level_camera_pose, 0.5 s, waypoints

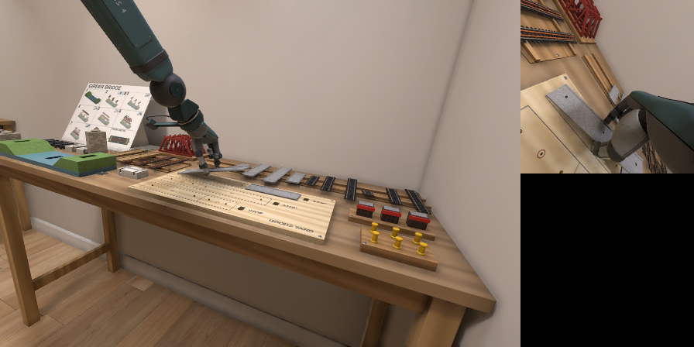R -123 181 656, 27 96 -8, 37 -3 93, 24, tips 16 20 124, 15 73 125, 6 44 68. Base. Camera 226, 2 27 96, 100 -8 0
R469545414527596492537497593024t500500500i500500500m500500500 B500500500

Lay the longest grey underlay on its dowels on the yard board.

R470546414527596492537497593008t501506499i500495499m500500499
